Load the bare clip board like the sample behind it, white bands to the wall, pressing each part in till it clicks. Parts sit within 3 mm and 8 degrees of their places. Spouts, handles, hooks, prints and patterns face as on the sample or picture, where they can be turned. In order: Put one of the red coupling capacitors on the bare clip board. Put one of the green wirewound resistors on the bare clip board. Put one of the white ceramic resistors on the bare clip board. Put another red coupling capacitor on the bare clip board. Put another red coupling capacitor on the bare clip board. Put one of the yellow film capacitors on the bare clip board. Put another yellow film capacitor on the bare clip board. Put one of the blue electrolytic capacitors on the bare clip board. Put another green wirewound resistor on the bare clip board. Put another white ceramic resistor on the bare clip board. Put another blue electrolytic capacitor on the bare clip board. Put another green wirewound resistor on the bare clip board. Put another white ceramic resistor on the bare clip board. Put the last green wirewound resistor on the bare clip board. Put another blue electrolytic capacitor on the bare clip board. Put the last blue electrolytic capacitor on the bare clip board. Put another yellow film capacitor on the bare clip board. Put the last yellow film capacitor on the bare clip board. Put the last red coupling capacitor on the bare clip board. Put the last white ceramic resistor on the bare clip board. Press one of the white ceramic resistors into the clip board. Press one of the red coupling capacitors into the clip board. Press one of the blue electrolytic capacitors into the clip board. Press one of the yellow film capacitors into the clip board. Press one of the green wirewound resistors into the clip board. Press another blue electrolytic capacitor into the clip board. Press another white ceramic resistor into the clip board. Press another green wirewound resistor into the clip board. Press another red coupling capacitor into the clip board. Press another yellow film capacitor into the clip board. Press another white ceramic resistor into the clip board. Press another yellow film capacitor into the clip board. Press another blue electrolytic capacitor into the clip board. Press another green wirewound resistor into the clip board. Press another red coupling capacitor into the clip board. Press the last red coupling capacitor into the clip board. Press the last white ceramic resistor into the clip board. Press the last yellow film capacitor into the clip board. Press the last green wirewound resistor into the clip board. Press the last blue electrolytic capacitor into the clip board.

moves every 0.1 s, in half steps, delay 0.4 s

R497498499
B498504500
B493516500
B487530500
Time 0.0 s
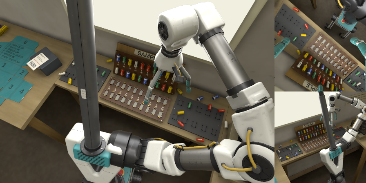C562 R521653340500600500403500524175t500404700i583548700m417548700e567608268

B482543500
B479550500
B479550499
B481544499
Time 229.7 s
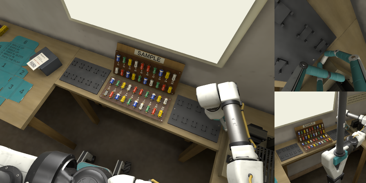C562 R598717323549586491585450484049t500553654i518509701m482509701e562637242

R499490498
R499484498
R497476499
R496468500502502499500
R491462500509508500500
R486458502519516503500
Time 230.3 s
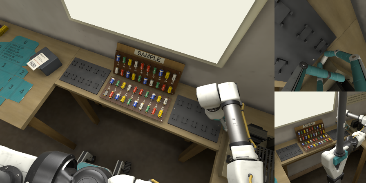C562 R598717323549586490585450484049t500553654i518508700m482509700e562637242

R473458503533526505500
R466462507544538506500
R458468508555546510500e490510443
R454474510560552512500
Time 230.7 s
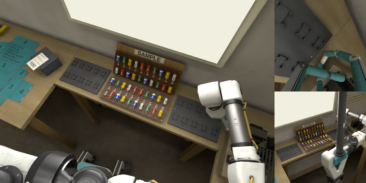C562 R598713323549587492585450481049t500553654i518508700m482509700e562637241

R452480510564554515500
R451484509564554520500
R449488509563554522500
R451490509562554527500
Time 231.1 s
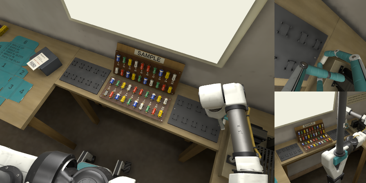C562 R592708325545589504580462453049t500553654i518508700m482509700e561637234

R450492511560554530500
R451494509559554533500
R451498509558552537500
R449500509557552540500
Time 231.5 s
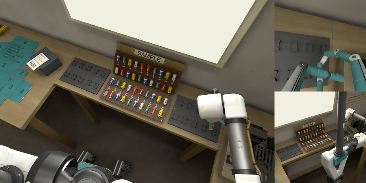C562 R585706328539589522563492423049t500553654i518508700m482509700e558639224

R452502510556550543500
R450504511555548544500
R452508510554546546500
R454512510549542546500
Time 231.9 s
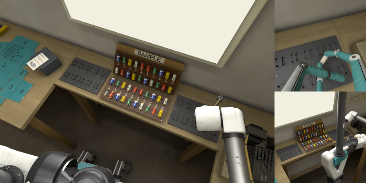C562 R577705331533585540536528411049t500553654i518508700m482509700e554640214

R462516508542536540500
R468520508532528532500
R478522505521516521500
R487522501
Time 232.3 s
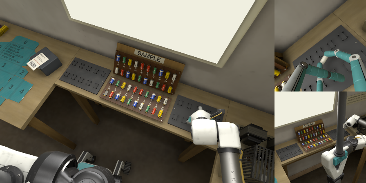C562 R570706334527579555506556417049t500553654i518508700m482509700e549643204

R494518501
R497514499
R497508499
hold
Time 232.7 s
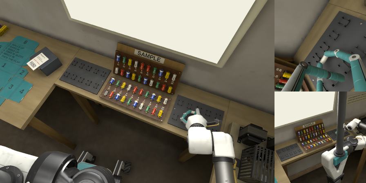C562 R564709336522571566479570432049t500553654i518508700m482509700e546645199

hold
hold
Ri507504500m495503500
Ri513507500m492505500
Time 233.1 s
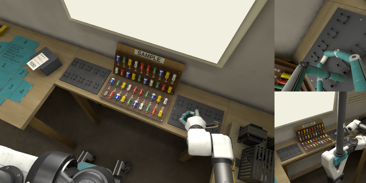C562 R564711336521571567478571433049t500553654i518508700m482509700e546646199

Ri514508500m488506500
Ri506504500m495503500
Ri496499500m501500500
Ri493497500m504499500
Rm503499500
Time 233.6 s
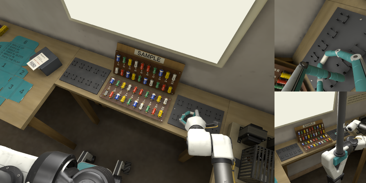C562 R564712336521571567478570433056t500553654i523512700m479511700e546645199

hold
Ri499500500m501500500
hold
hold
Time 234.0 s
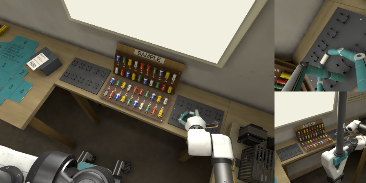C562 R564712336521571567478570432061t500553654i526514700m475514700e546645199

R497492499
R497486499
R497478499
R497476499
R498478501492500501500
R502482504485500505500
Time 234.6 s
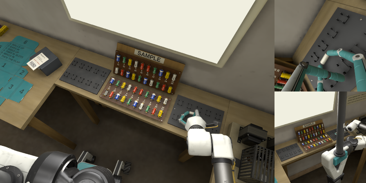C562 R564712336521571567478570432059t500553654i524513700m477514700e546645199

R509486509472500510500
R512490512462502513500
R514492516455500516500
R514492518450500516500
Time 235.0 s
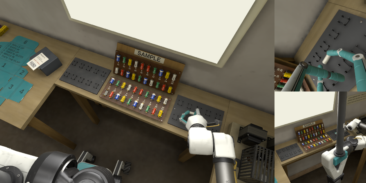C562 R564708336521572566478569431059t500553654i524513700m477514700e546645199

R516492517448500517500
R516492517448500517500
R514494518448500517500
R514496518448500517500
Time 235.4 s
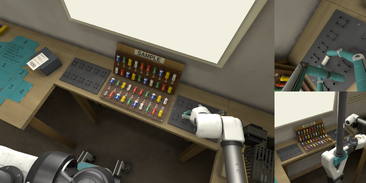C562 R566708337516585549473552419059t500553654i523513700m477514700e552642210

R514498518449500518500
R514500516453500517500
R510502513458500514500
R507504510467500510500
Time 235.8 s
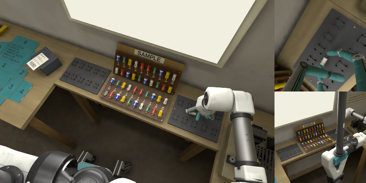C562 R569709338507597523470524408059t500553654i523513700m477514700e560638229

R504502505478500505500e499492557
R501500502
hold
hold
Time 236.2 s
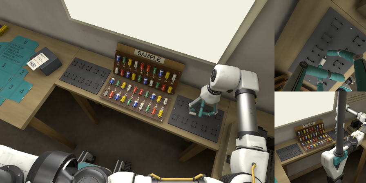C562 R571709339497600497469497405059t500553654i523513700m477514700e562637250

hold
hold
R497502499
R497510497
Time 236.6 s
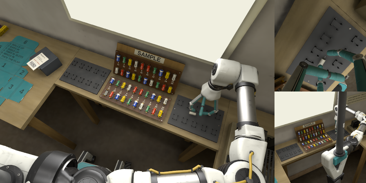C562 R571710339495599491469490405059t500553654i523513700m477514700e562635257

R497514497
R497516499
R497512499
R497508497
R495504489
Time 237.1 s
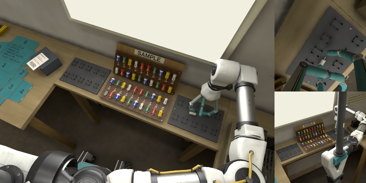C562 R571711339496599490469490405059t500553654i523513700m477514700e562635257

R493502479
R490500472m499501501
R490500467m498503502
R490502467m498504502
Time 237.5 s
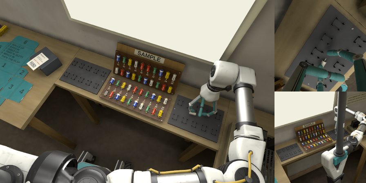C562 R571713339496599491469490405058t500553654i523513700m477513699e562636257

R491502469m497504503
R492502477m497504503
Rm496500502
R495490494m501497499
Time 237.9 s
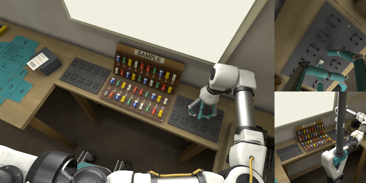C562 R570713335495599491469490405058t500553654i523513700m478513699e562636254

R496482500m502497498
R500478511m502498498
R503478523m501499499
R503484523
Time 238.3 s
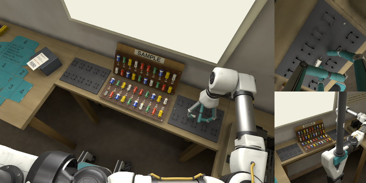C562 R569714332496599490469490405061t500553654i523513700m474516702e562637250

hold
hold
hold
R497496499
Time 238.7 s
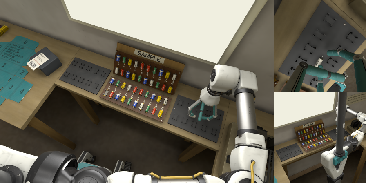C562 R570711334496599491469490405059t500553654i523513700m477514700e562636251

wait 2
R497502497
R496508495
R496512495
R497512497
R497510499
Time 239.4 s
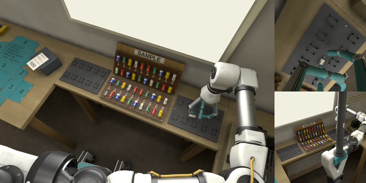C562 R570710335496599491469490405059t500553654i523513700m477513700e562636253

R497506499
R495502494
R495500489
R493500485
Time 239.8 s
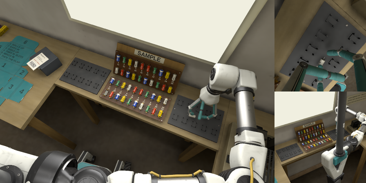C562 R570712335496599490469489405059t500553654i523513700m477513700e562636253

R494500483m499501501
R494500483m498502501
R494500483
Rm497503502
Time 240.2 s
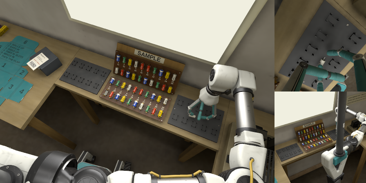C562 R569713335495599491469490405058t500553654i523513700m477512699e562637252

hold
R496494495m497501502
R497488497499504498500m497497501
R494486496501520497500m498495500
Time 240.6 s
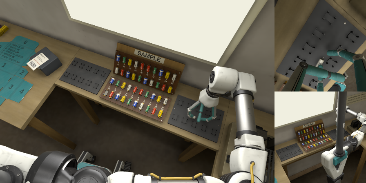C562 R569713333495599491469490405058t500553654i523513700m477514699e562637250

R493486494502540495500m501496499
R490488491503566492500m502500499
R487490490502584490500m502502499
R487490490502598490500
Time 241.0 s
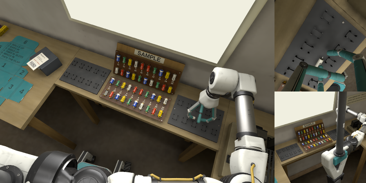C562 R569712331495599490469489406060t500553654i523513700m475515701e562637249

R484490489503604492500
R486490489503608492500
R485490487504610494500
R486490489504610494500
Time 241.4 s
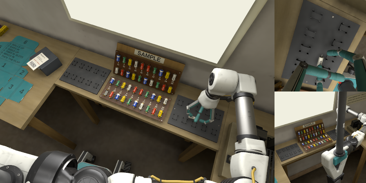C562 R568711331497600493442492419059t500553654i523513700m476513700e562637247

R484492489504606494500
R487492490505594496500
R488492492505578496500
R491494495504552498500
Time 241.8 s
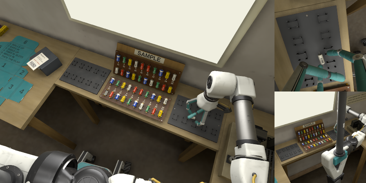C562 R566710329498600496407497464059t500553654i523513700m477513699e562637243

hold
R497496497
hold
hold
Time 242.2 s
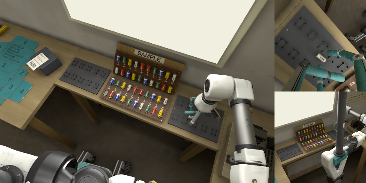C562 R564709328500600499402500517059t500553654i523513700m477513699e562637239

hold
Ri494497500m506497500
hold
hold
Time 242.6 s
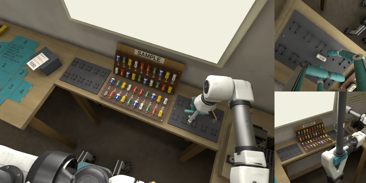C562 R564709328500600500404500529059t500553654i523513700m477513699e561637238

hold
hold
hold
hold
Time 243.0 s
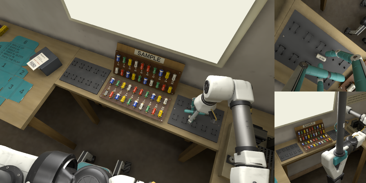C562 R564709328500600500404500529052t500553654i519511700m481511699e561637238

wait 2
R499508507500502500500
R500518515
R500526515
R500528509
R498524501
R497518499
hold
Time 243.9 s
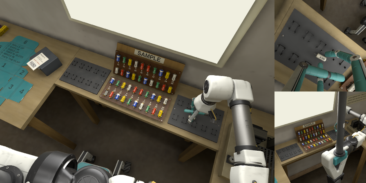C562 R564710329500600500404500530050t500553654i518510700m483510699e562637239

hold
hold
hold
Ri492495500m508495500
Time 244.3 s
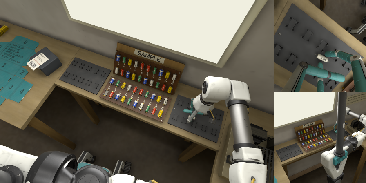C562 R564714330500600500405500530050t500553654i518510700m483510699e562638241

R497498499
hold
Ri496498499m504498500
Ri494498499m506498500
Ri492497498m508498499
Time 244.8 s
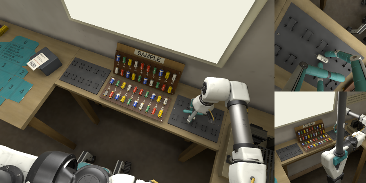C562 R564715330500600500405500530049t500553654i517510700m483510699e562638241

Ri490497497m509497497
Ri489497496m511497496
Ri488498495m512498494
hold
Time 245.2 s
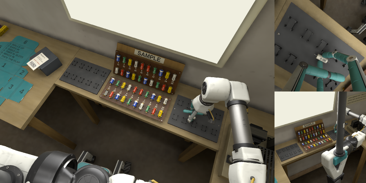C562 R564715330500600500405500530040t500553654i512506700m488506700e562638241

hold
hold
R497490499
R497482499
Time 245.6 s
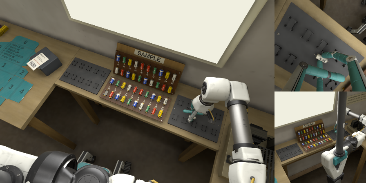C562 R564715330500600500405500530038t500553654i510505700m489505700e562638241

R497474499
R493468499
R478464505499494498500
R457460512499486498500
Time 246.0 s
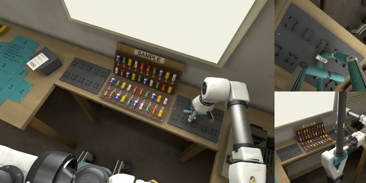C562 R564715330500600500405500530038t500553654i510505699m489505699e562638241

R421460524497472499500
R388462535497458499500
R362468544497448497500
R347474549497442497500
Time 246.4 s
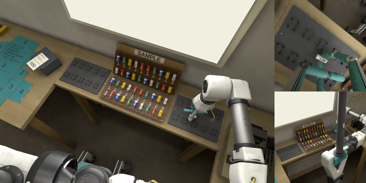C562 R564712330500600500405500530038t500553654i510505699m489505699e562637241

R340482549495440498500e498492604
R338486550496440500500e493492613
R338488548496440500500e485490623
R338490548496440500500e474494634
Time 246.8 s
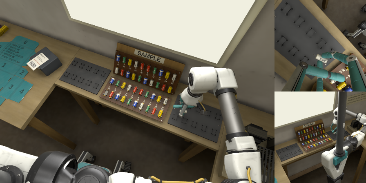C562 R549705335501600499401501510038t500553654i510505699m489505699e562637248

R337492551496438500500e467494637
R337496551496438500500e453494646
R336498549494438501500
R336500549494440501500
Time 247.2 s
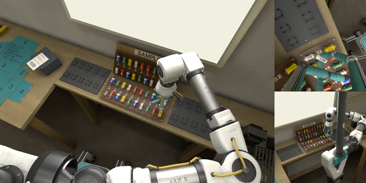C562 R523703344503600497403502477038t500553654i510505699m489505699e561636267

R336504549494440501500
R338506550494440501500
R342510549494440501500
R349514545494444501500e398504616
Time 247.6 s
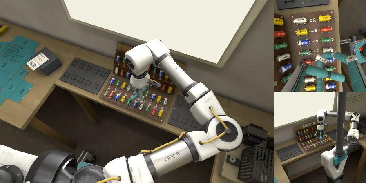C562 R498703352505600495416501445038t500553654i510505699m489505699e555634291

R374520537496454502500
R405524527496466502500
R441518515499478503500
R470510507
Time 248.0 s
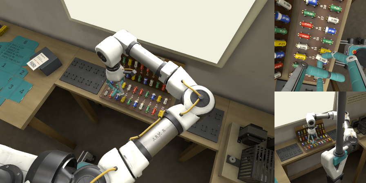C562 R472704360507600493439499421038t500553654i510505699m489505699e540635315

hold
hold
hold
R499504498502502499500
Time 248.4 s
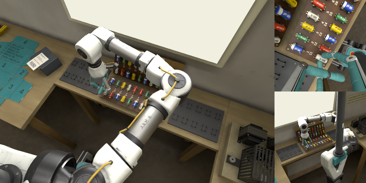C562 R455707365508599492458496409038t500553654i510505699m489505699e527636328

R499512498
R499518498
R499520498500502500500
R497516499
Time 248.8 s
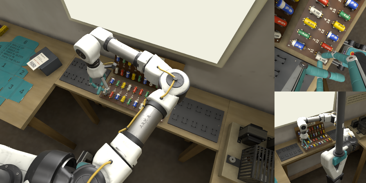C562 R454708366507599492460496409038t500553654i510505699m489505699e526636328

R497512499
hold
hold
hold
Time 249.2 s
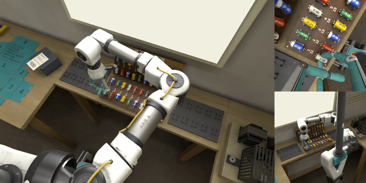C562 R454710366508599493459496409038t500553654i510505699m489505699e526637328

hold
Ri507504500m493504500
Ri510506500m490506500
Ri512507500m487507500
Ri503502500m497502500
Ri497499501m504498501
